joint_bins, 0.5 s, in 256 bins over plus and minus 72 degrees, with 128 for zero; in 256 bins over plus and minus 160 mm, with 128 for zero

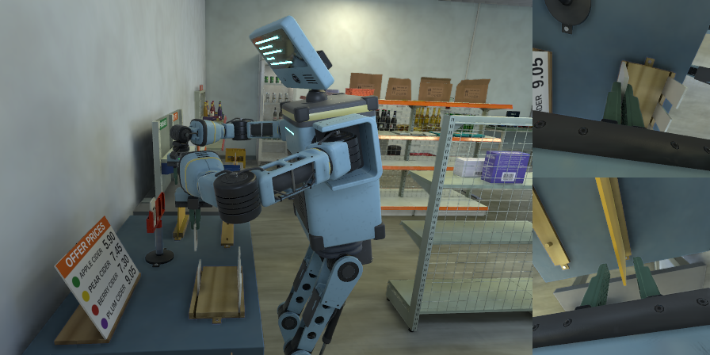R joints 90 47 -80 87 -98 91 129, 520 -302 200, 1 0 -100, 100 1 1, 35. L joints 86 36 -82 108 81 -87 -19, 421 117 179, -1 -11 -99, -100 1 0, 4. Torso joints 505. Base. Camera 313 1137 619, -11 -96 -26, -99 10 4

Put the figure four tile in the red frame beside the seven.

128 128 128 128 128 128 128 80 140 107 139 102 139 121 124 0 128 128 128 128
